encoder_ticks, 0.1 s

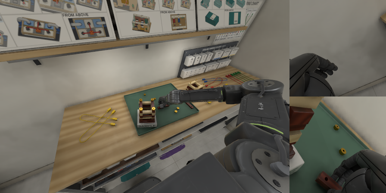R joints 89 74 -118 114 38 -45 72, 486 -338 23, 0 -1 -100, 100 -8 0, 11, tips 12 28 104, 19 51 105, 5 52 105, -8 34 50, -18 34 45. L joints 35 116 -47 113 89 -39 28, 402 520 203, 0 0 -100, -97 -26 0, 81, tips 13 10 103, 18 -89 104, 3 -90 105, -11 -90 102, -24 -88 86. Torso joints 707. Base. Head -25 44. Camera 127 -34 562, 65 -30 -69, -42 -91 0
3063,2891,708,3350,2475,1532,2863,11,12,28,104,19,51,105,5,52,105,-8,34,50,-18,34,45,2443,3372,1513,3336,3064,1603,2370,81,13,10,103,18,-89,104,3,-90,105,-11,-90,102,-24,-88,86,707,0,0,2048,1764,2548

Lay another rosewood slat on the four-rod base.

3103,2931,730,3353,2540,1492,2832,0,14,45,98,18,41,101,4,43,101,-8,34,48,-18,34,44,2443,3373,1512,3337,3064,1604,2370,81,13,10,103,18,-89,104,3,-90,105,-11,-90,102,-24,-88,86,707,0,0,2048,1765,2548
